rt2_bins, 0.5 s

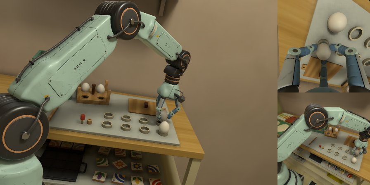R 398 -439 60, 1 2 -100, 14 99 3, 37, tips 0 -27 146, 22 13 145, -23 13 146. Base. Camera -518 -192 488, 93 -13 -35, -7 -98 18

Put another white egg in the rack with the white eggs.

0 138 153 182 127 127 145 215 128 128 128 128 128 128 128 128 128 128 128 128
